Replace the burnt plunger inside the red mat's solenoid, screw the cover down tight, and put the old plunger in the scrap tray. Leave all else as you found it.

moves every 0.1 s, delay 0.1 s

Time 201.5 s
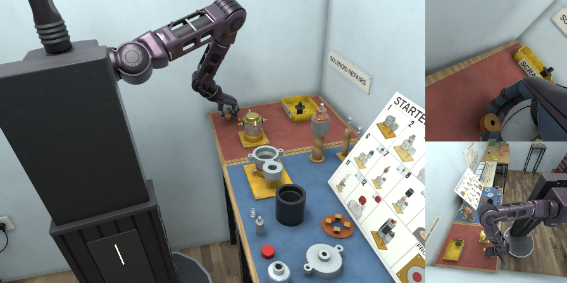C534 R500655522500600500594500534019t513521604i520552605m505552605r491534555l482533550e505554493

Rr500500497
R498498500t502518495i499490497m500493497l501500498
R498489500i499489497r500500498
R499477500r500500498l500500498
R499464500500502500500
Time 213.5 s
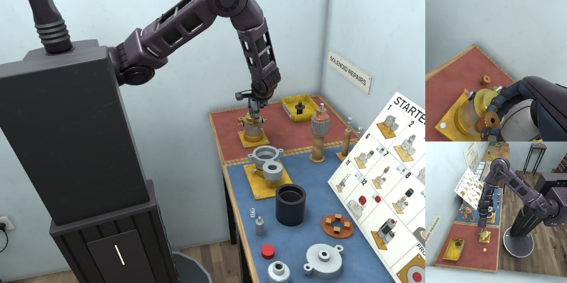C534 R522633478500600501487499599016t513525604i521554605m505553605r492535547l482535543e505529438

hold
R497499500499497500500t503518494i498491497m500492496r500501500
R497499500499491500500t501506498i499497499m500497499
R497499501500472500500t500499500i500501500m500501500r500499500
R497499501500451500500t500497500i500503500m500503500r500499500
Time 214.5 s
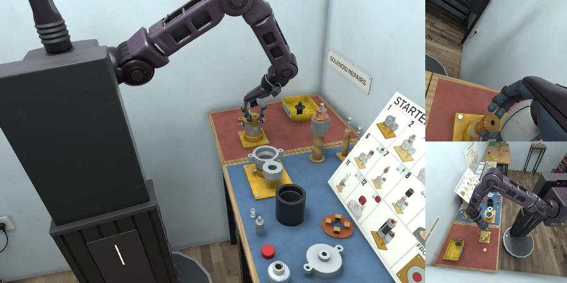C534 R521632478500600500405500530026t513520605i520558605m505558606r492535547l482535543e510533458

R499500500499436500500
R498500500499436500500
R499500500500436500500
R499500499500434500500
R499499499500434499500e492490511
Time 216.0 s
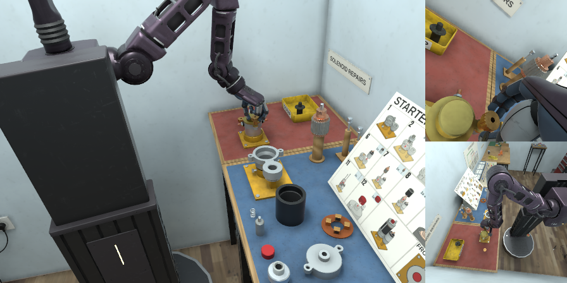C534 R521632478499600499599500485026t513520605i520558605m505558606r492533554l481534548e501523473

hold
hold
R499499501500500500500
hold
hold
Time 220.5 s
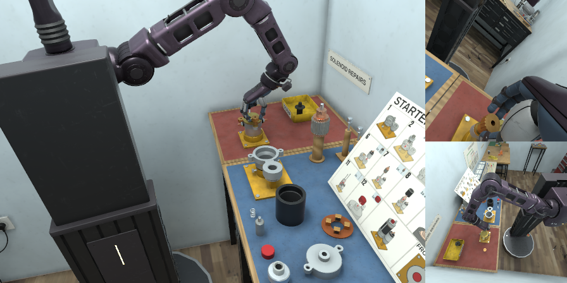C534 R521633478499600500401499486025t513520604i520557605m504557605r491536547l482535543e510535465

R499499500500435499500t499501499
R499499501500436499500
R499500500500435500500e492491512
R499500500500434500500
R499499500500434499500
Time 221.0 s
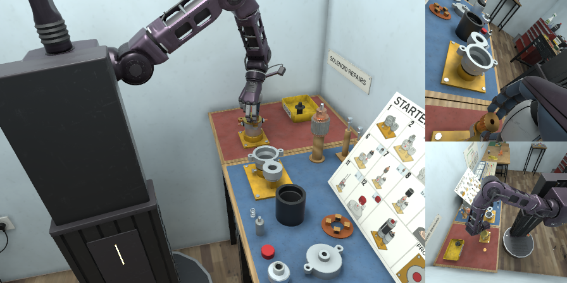C534 R521633478499600500469500405024t512520604i520557605m504557605r491536547l482535543e507533473

R500499500500435499500t500501500
R500499500500436499500t500500501r500499500e485484511
R500499500499436500500m500501500r500499501l500500501
R499499500500437500500
R499500500500437500500t501500500i500501500m501501500r500500502l500498502
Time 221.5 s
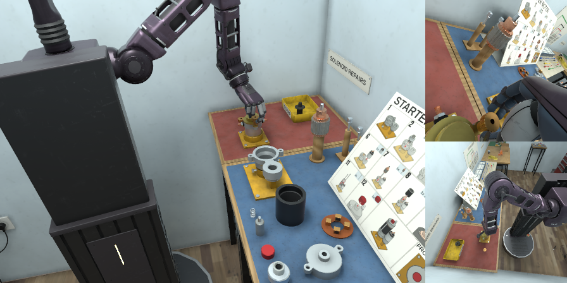C534 R522633478500600499571500430025t512520604i520557605m504558605r492535548l482535543e500525479

R498500501501439500500l500498502e511499467
R498500502501456500500l500500502e513502465
R498500501501480499500r500500502l501500501
R499499501500495499500l501500501
Rl500500501
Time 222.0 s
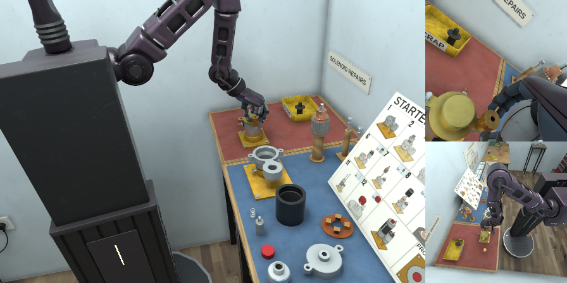C534 R521633478500600500600500493025t513520604i520558605m505558605r492535550l482534546e502524468

Rr500500502l500500501
Rt500504500i500501500m500495500r500499504l500499504
R500500500500501500500r500499504
R500500500500502500500t500504500m500497500
R499500501500503500500t500501500m500501499
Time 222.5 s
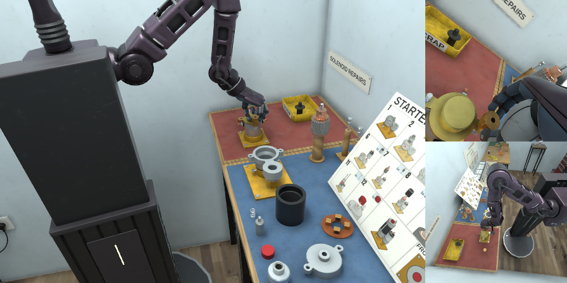C534 R522633478500600500600500492022t513523604i520559605m505556606r492534555l482533550e502524469

R499499501500512500500t500506498i499497499m500496498l501500499
R500499500500534500500t501513496i499493499m500492497r500500498l501500498
R500500500500554499500t503520493i499490498m500488496
R500500501500565499500t504522492i499491498r500500497l501500498
R500500501500567500500t505523492l501500498
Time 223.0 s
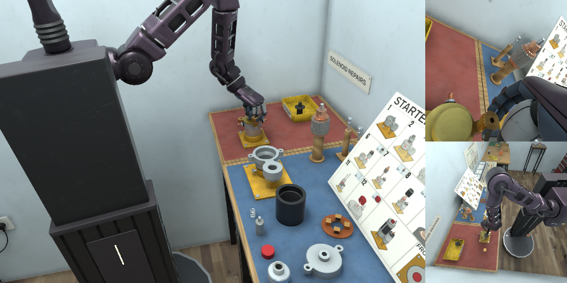C534 R522633478500600500583499445017t511524604i520555605m505553604r492534554l482533548e501524474

R500500501501567500500r500500498e511515497
R500500500501566500500r500500498l500500498
R500500500500566500500r500500498l500500498
R500500499500565501500
R499500499500566500500t506522491r500500498l500500498
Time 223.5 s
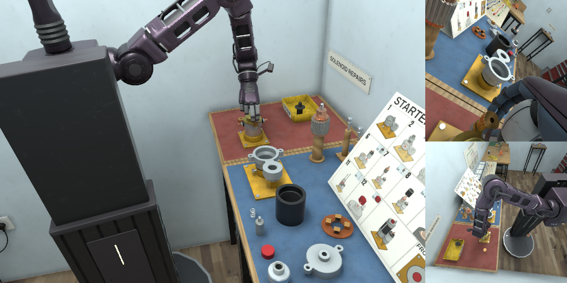C534 R521633478500600499486499401017t511525604i520555605m505553605r492534551l483533545e505531474

R499500498500567500500
R499500498500566500500
R499500498500566500500r500501499l500501499
R498500497500565500500
R498499497500566500500
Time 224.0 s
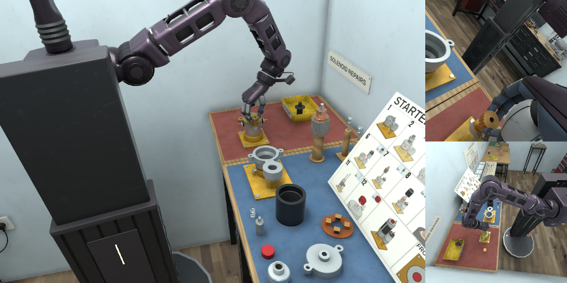C534 R522633479500600500405500469017t512525604i520555605m505552605r492534548l482533544e510536467

R498499498500567500500m499493497r499501499l500501500
R497499498500566500500
R497499498500566500500
R497500499500567500500
R497499499500566501500e491489454
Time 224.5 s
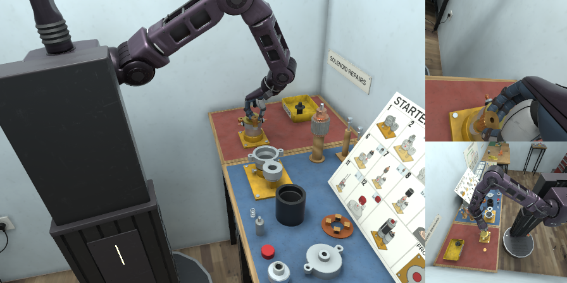C534 R522633478501600501430500572016t512525604i519555605m504552604r491535548l482534543e509532455

R496499499500557501500
R496500499500534501500
hold
Rt507521492i499491497r500501499l500501499
hold
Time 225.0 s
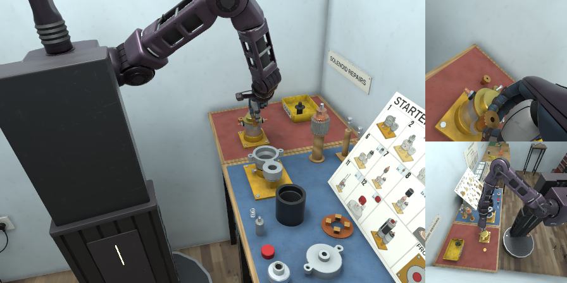C534 R522633478500600501487499599016t511525603i519556605m504553605r491535548l482534543e506529438

Rt506518494i499492498m500493498
R496499501499498500500t502508498i499497499m500497499
R495499501499495500500t499499500i500501500m500501500r500499501l500499501
R496500501500476500500t499498500i500503500m500503500
R496500501500454500500
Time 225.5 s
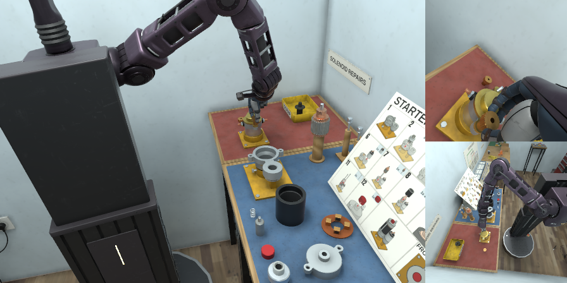C534 R522633478500600500482500598020t511523604i519557605m504554605r491535547l481535543e506529440

R497501501499439500500i500501500
R498501501499435500500i500498500
R499500500500434500500
R498500500500435500500
R498499500499434500500t499502499
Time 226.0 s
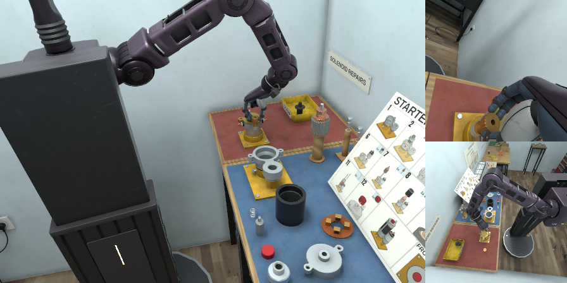C534 R522633478500600501406500535023t512521604i519557605m504556605r491535548l481534543e510534457

R498500500499434500500
R498500500499435500500t499503499
R498500500500434500500
R498499501500434500500
R498499501500434500500t499504499
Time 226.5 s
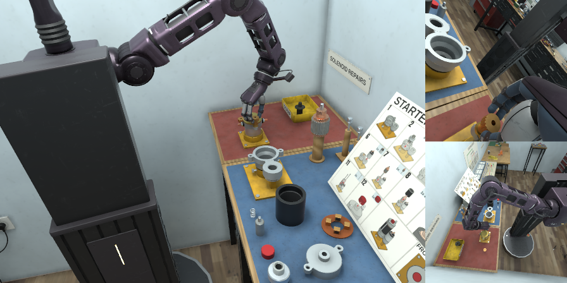C534 R522633478500600500428500431023t512521604i519556605m504556605r491535548l481534543e509536469

R498499501500434500500
R499499500500434500500e489485509
R499499500501434500500
R498500500501435500500
R498500500500435500500
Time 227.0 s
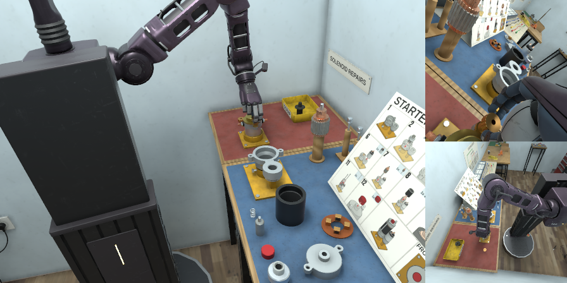C534 R522633478500600500530500405022t511522603i519556605m504556605r491535548l481534543e504529475

R498499500500436500500t500504499e491488501
R497499499500437501500
R497499499500438501500
R496500499501453501500e508499474
R497500499501476500500e507501481
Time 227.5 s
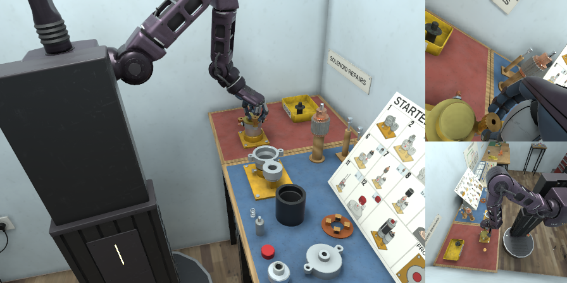C534 R522633478500600499598500481021t512522603i519556605m504556605r491535548l481534543e500524474

R498500499501493500500t500503499
hold
hold
Rt501498501i500501500m501500500r500499508l501498507
R499499500500501500500t501505500i500497500m501496499r500499507l501499506
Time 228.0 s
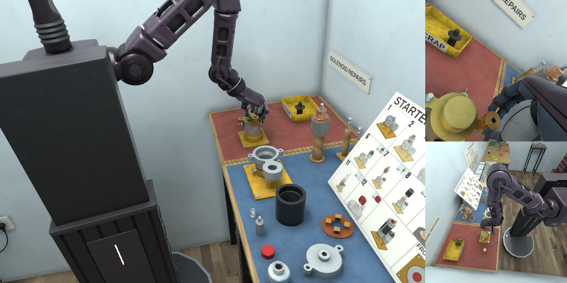C534 R521633478500600500600500493020t512524603i519557605m504556605r491535548l481534544e502524468

R499500500500503500500t502514497i499492498m500492497r500500503l501500502
R499500500500508500500t502520494i499489497m500490496r500500498l501500498
R500500500499528500500l501500498
R500499500499549500500t502520493i499489497m500489496r500500498l500500498
R500500500500563500500r500500498l500500498
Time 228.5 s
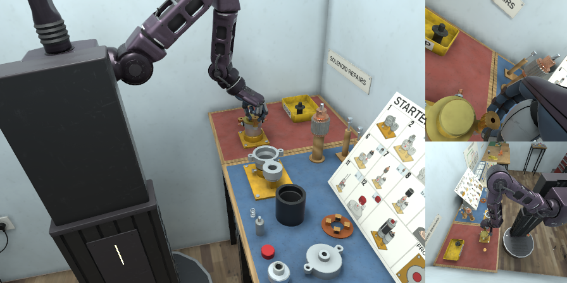C534 R522633478500600500595500469017t512525604i520555605m505554604r492534552l483533547e502524471

R499500500500565499500t503521492i498491497r500500498e504510510
R499500499500566500500r500500498l500501498
R498500499500566500500
R498500499501566500500m500491496r500501498
R498500499501566500500
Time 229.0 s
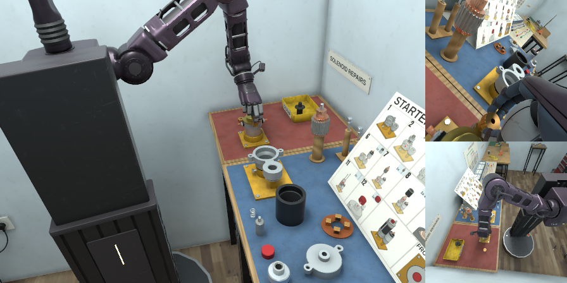C534 R522633478500600499515499401017t512524604i519554605m505553605r492534549l482534544e504529475

R498500499500567501500
R498500499500567501500
R498500499500567500500
R498500499500566500500
R497500499500566500500
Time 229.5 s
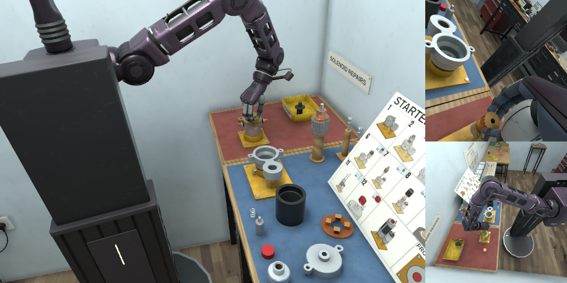C534 R522633478500600500417500444017t512524604i519554605m506553605r492535548l482534544e509535470

R497500499500565500500
R497500499500565500500
R498500500500566500500
R498500500500567500500
R498499500500566500500e494488462
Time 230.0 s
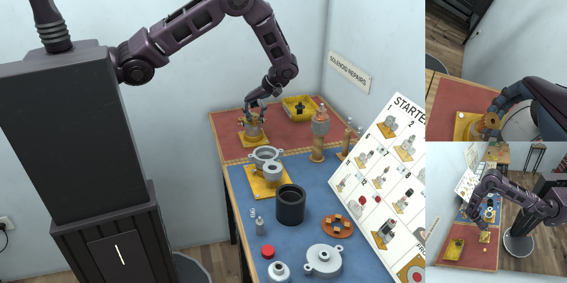C534 R522633478500600500413500549017t512524604i519554604m506553604r492535548l482534544e510534459

R498499500500566500500
R498499500501562501500
R498500499500541501500
R498500500500518501500
hold
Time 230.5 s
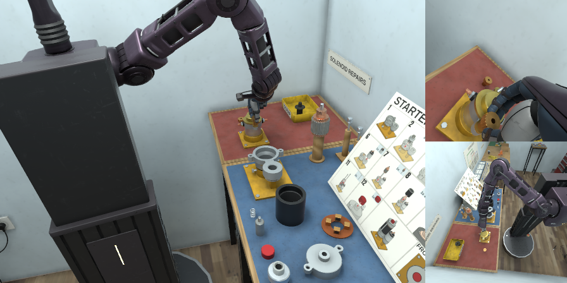C534 R522633478500600501486499599017t511525603i519555605m506555605r492535548l482534544e506529439

hold
R498499500500497499500t504516495i499493498m499492497r500501499l500501499
R498499501500491499500t501506498i500498499m500497499l500501500
R498500502500471499500t500499500i500501500m500501500r500499500l500500501
R498500502500451500500t499498500i500502500m501502500r500499501l500499501
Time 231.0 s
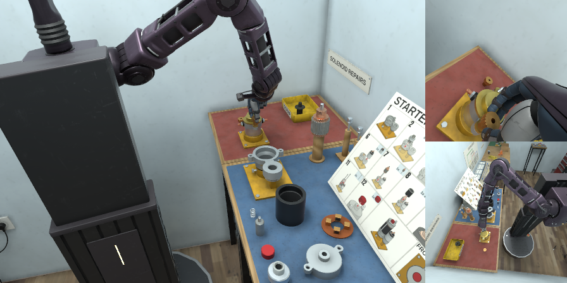C534 R522633478500600501479499598018t512524603i520555605m505555605r492535547l482535543e506529439

R497500501499438500500t499499500
R498500500499435500500i499500500m500501500
R498500500499434500500i500499500
R498500500499435500500
R498500501500434500500t499502499
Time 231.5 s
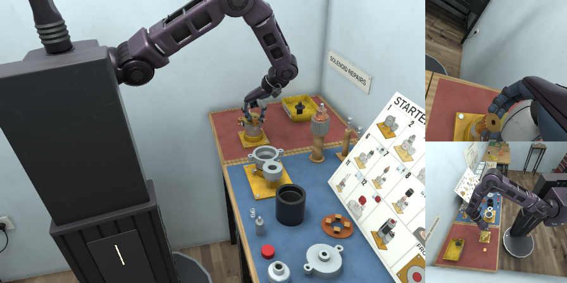C534 R521633478500600500405500531023t512521604i519556605m505557605r492534548l481534544e510534458

R499500501500434500500
R499500501500435500500t499503499
R498499500500434500500
R498499500500434500500
R498499501500434499500t499503500
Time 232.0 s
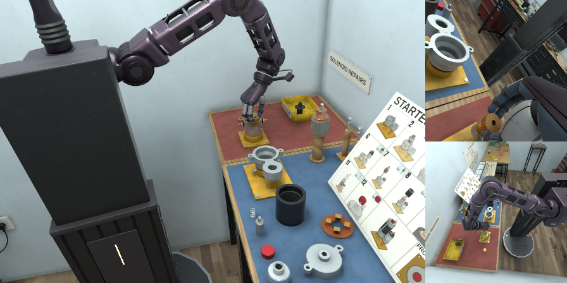C534 R522633478499600500431499428023t512521603i520556605m505557605r492534548l481534544e509536469

R498500501500435499500
R498499501500434500500t499504499
R498499500500435500500e488484508
R498499500500435500500t500504499
R498499500501436500500
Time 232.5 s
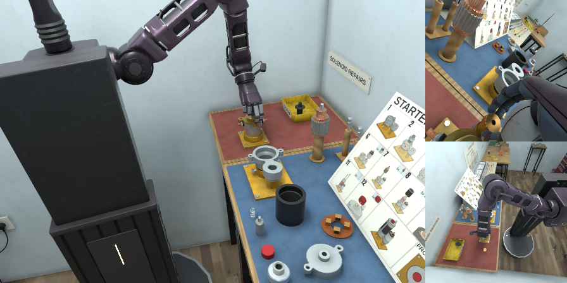C534 R522633478501600499535499406022t511522603i520556605m505557605r492534548l481534544e503529476

R497499499500437501500
R496500499500437501500
R496500499500439501500e507497473
R497500499501457501500t498504499e509500472
R497500499501479500500
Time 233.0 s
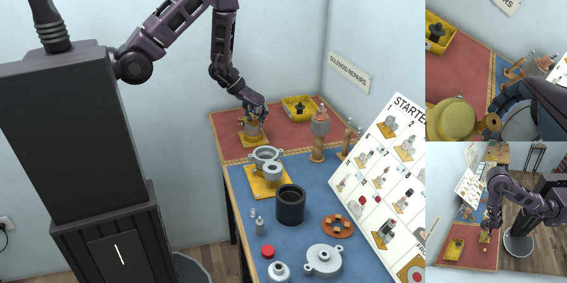C534 R522633478500600499599500483021t512523603i520556605m505557605r492534548l481534544e501524473

R498499499500495500500
hold
hold
Rt502503500m500498499r500499507l501499506
R499500500500502500500t503510498i499495499m500494498r500500505l501499504
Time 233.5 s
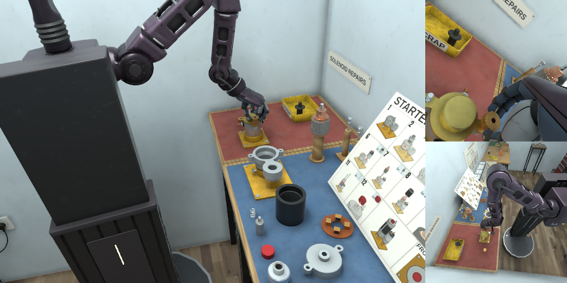C534 R522633478500600500600500493021t511523603i520557605m505557605r492534549l481534544e502524469

R499500500500503500500t503518494i499491497m499490496r500501501l501500501
R499500500500508500500t502520493i499490497m499490496r500500498
R500499500500527500500i499490497r500500498l500500498
R500499500500549499500m500491497r500500498l500500498
R500500500500563499500t503520493r500500498
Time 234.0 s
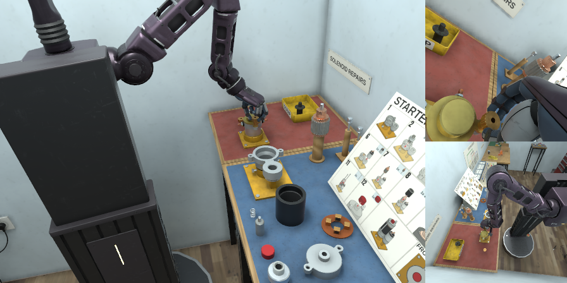C534 R522633478500600500595500469017t511525603i520555604m505554604r492534551l482533546e502524471

R500500499500566500500r500500498l500501498
R499500499501566500500e510514499
R499500499501566500500
R498500499500567500500r500501499l500501499
R498500499500566501500
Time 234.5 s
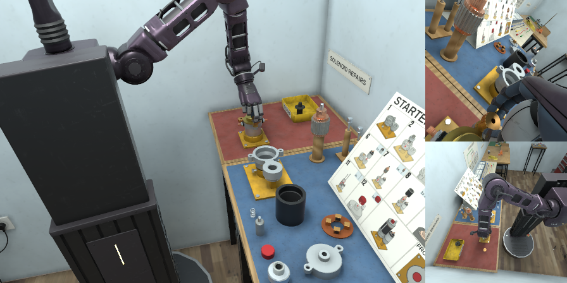C534 R522633478501600500514500401017t511524603i520554604m505554604r492534549l482534544e504529475

R498500499500565501500
R498500499500565500500r499501499l500500499
R498500499500566500500
R498500499500566500500
R497500499500566500500
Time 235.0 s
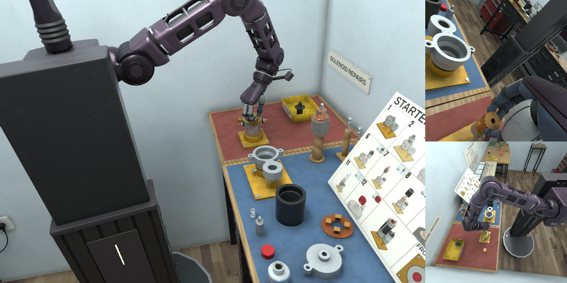C534 R522633478500600500418500443017t511524603i520554604m505554604r491536547l482535543e509536470

R497500499500566500500
R497500500500566500500t503522492m500493498
R497500500500565500500
R497499500500566500500
R498499500500567500500
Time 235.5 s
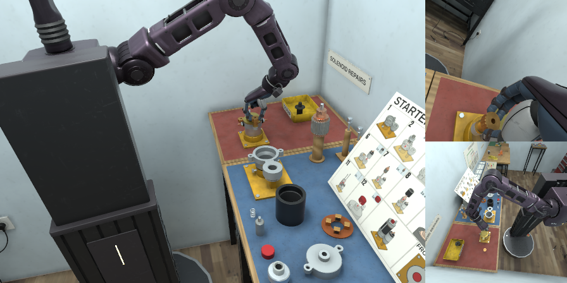C534 R522633478500600500413500549017t510525603i520554604m505554605r491536547l481535543e510534459

R498500501500566500500e492488456
R499500501500563500500
R498500500500541500500
Rt506521492m500492497
hold
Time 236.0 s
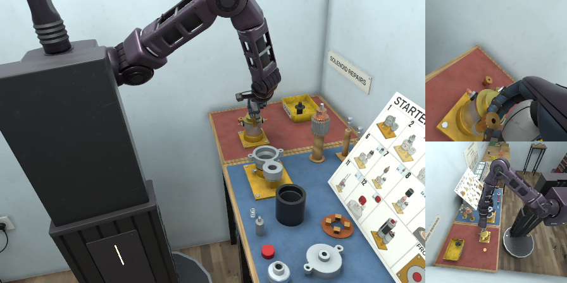C534 R522633478500600500486500599016t509525603i520554604m505555605r491536547l481535543e506529440

R498500501500500500500
hold
hold
Rt503511497i499495499m500495498
R498500501500495500500t500499500i500499500m500499500
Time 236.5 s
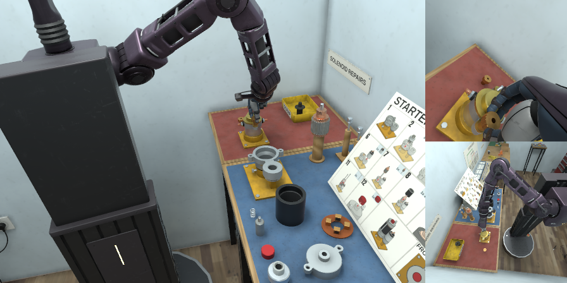C534 R522633478500600501487500599017t510525603i520554604m505555605r491536547l481535543e506529438

R498500502500477500500t500498500i500502500m500502500
R498500502499457500500t500498500i500502500m500502500
R498500501499446500500
R499500501499443500500i500499500
R499500500500442500500
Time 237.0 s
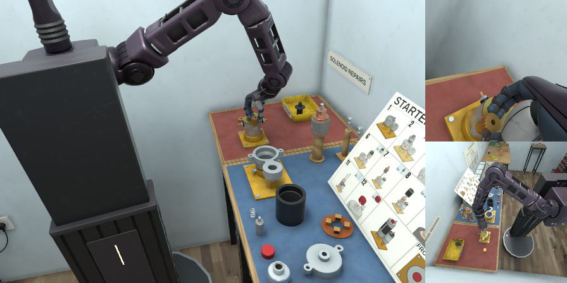C534 R522633478500600500435500576023t510521604i520557605m505557605r491536547l481535543e508531450

R498500500500443500500
R498500500500444500500t500502499
R499500500499447500500
R499500501499464500500
R499499501t500503500
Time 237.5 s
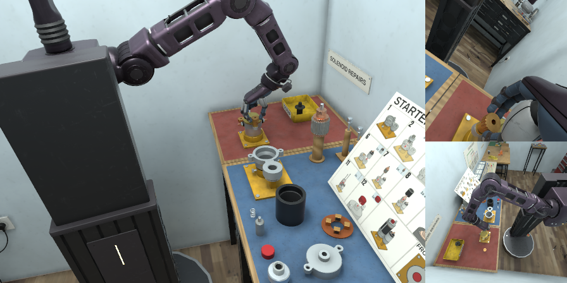C534 R522633478499600500400499492022t510522603i520555605m505557605r491536547l481535543e510536463

hold
hold
hold
Rt502498501i500497501m500495500r500498508l501498507
R498500500500501500500
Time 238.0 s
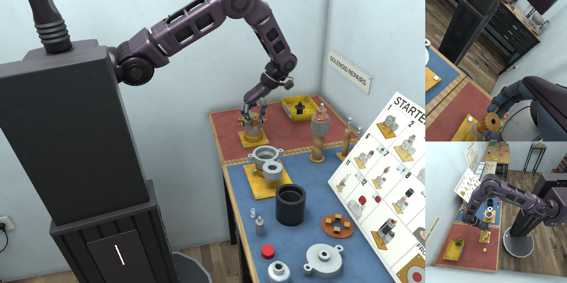C534 R522633478500600500401500486021t510522604i520555605m505557605r491536548l482535543e510537465

R498500500501502500500i499498500m500495500
Rt502506499i499497499m500498499
R500500500500501499500t502517496i499493498m500494497r500500499l500500499
R500500500500503499500t503526491i498488496m499489495r500500497l500500498
R499499500500511500500t503527490i498486495m499487494l501500498
